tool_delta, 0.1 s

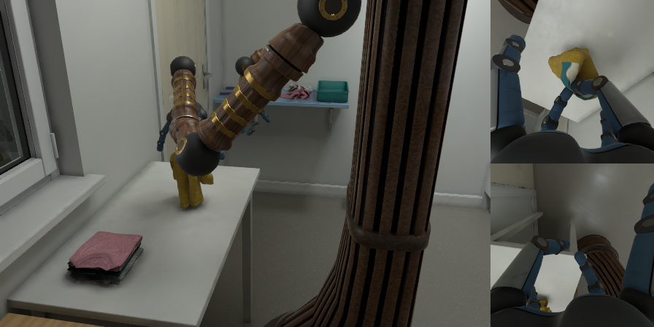R -2 591 1818, 1 100 0, 69 -1 -72, 20, tips 0 -20 179, 146 0 158, 0 20 179, -146 0 158. L -192 520 1373, 1 100 5, -33 5 -94, 0, tips 0 9 176, 116 0 177, 0 -10 175, -115 0 177. Base. Camera 1521, 0 38 92, 100 1 0

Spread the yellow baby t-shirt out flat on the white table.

R500500500500500500499t500499500m500500500r500500500 L500518493497501499499t500481487i501500500m500528479r500500500 B500500500
